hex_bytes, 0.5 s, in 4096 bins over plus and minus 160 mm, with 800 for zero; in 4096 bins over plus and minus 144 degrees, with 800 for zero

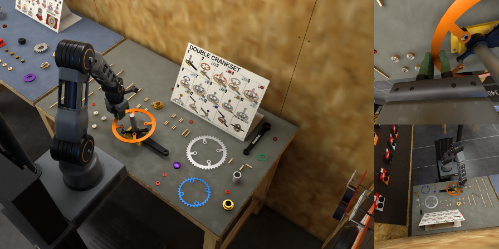R -306 1195 1028, 0 100 0, 79 0 -61, 17. Base. Camera 1273, 0 78 63, 100 0 0

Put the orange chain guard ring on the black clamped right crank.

7C5849859800800800FFF800800800
